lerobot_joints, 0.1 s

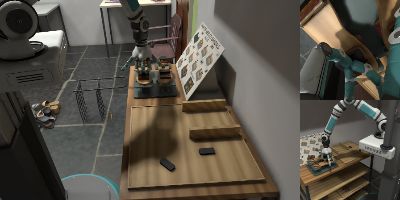R joints -33 49 103 0 28 134, 494 281 895, 0 0 -100, -19 -98 0, 2, tips 0 -8 128, 109 -35 133, 7 6 129, -7 7 129, -108 -35 133. Torso joints 815. Base. Camera 298 -762 1442, 17 81 -56, 97 -24 -4
{"j1.pos": -32.9, "j2.pos": 48.9, "j3.pos": 103.0, "j4.pos": -0.3, "j5.pos": 28.1, "j6.pos": 134.3, "grip.pos": 1, "thumb_x.pos": 0.0, "thumb_y.pos": -8.1, "thumb_z.pos": 128.0, "index_x.pos": 109.1, "index_y.pos": -35.3, "index_z.pos": 132.8, "middle_x.pos": 6.8, "middle_y.pos": 6.3, "middle_z.pos": 128.9, "ring_x.pos": -6.9, "ring_y.pos": 7.2, "ring_z.pos": 129.1, "little_x.pos": -108.2, "little_y.pos": -34.9, "little_z.pos": 133.5, "t1.pos": 815.5, "forward.pos": 0.0, "left.pos": 0.0, "turn_left.pos": 0.0}

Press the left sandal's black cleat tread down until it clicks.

{"j1.pos": -33.0, "j2.pos": 50.6, "j3.pos": 102.2, "j4.pos": -0.3, "j5.pos": 27.3, "j6.pos": 134.4, "grip.pos": 0, "thumb_x.pos": 0.0, "thumb_y.pos": -6.1, "thumb_z.pos": 127.1, "index_x.pos": 101.9, "index_y.pos": -33.3, "index_z.pos": 137.9, "middle_x.pos": 3.3, "middle_y.pos": 4.0, "middle_z.pos": 127.4, "ring_x.pos": -2.8, "ring_y.pos": 4.2, "ring_z.pos": 127.4, "little_x.pos": -102.2, "little_y.pos": -33.5, "little_z.pos": 138.0, "t1.pos": 814.7, "forward.pos": 0.2, "left.pos": 0.1, "turn_left.pos": 0.0}
